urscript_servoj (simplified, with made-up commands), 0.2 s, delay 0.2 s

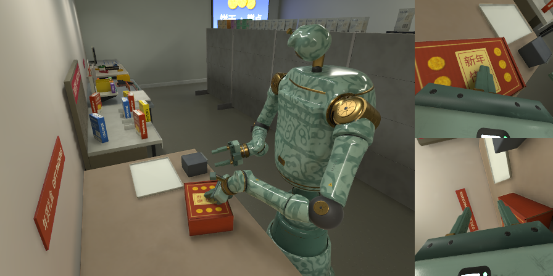R joints 9 32 -61 125 -31 -86 12, 410 -132 163, 98 -5 -21, -21 1 -98, 60. L joints 41 34 -68 103 40 -45 -126, 484 36 90, 53 -57 -63, -55 -79 26, 0. Torso joints 390. Base. Camera 642 878 742, -17 -89 -42, -98 19 -1
right: servoj([0.1588, 0.5519, -1.0626, 2.1790, -0.5371, -1.4981, 0.2168])
right: rq_move(115)
left: servoj([0.7072, 0.5987, -1.1884, 1.8032, 0.6937, -0.7853, -2.2031])
left: rq_move(255)
set_torso([0.390])
set_base([0.000, 0.000, 0.0000])

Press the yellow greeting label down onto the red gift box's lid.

right: servoj([0.1588, 0.5495, -1.0622, 2.1793, -0.5372, -1.5009, 0.2151])
left: servoj([0.6400, 0.6291, -1.1546, 1.9191, 0.6594, -0.8688, -2.1470])
left: rq_move(254)
set_base([0.000, 0.000, -0.0002])
